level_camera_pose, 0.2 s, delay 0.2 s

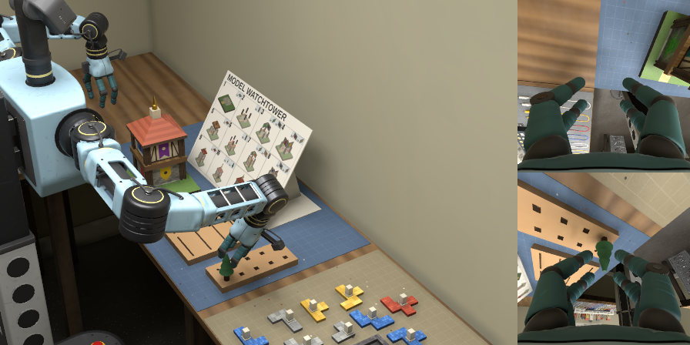R -58 1199 1509, -37 91 21, -49 0 -87, 28, tips 18 -22 131, 19 22 131, -19 22 131, -19 -22 131. L -460 1115 2137, 0 100 0, 60 0 -80, 50, tips 19 33 131, 19 -33 131, -19 -33 131, -19 33 131. Base. Camera 1305, 0 54 84, 100 0 0
R485800627463591521451500413028t500500500i500500500m500500500r500500500 L385779784500600500560500420050t500500500i500500500m500500500r500500500 B500500500

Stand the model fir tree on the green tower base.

R485806627 Lt500500501m500501500r500499500
